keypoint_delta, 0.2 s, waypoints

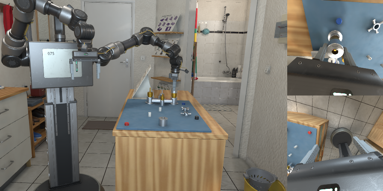R -275 148 1085, 0 100 0, -90 0 -44, 110. L 238 301 1673, -1 100 0, -21 0 -98, 49. Base. Camera 1292, 1 21 98, 100 -3 0

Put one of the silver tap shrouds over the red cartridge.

R500499500 L500510501501500508499500488 B500500500
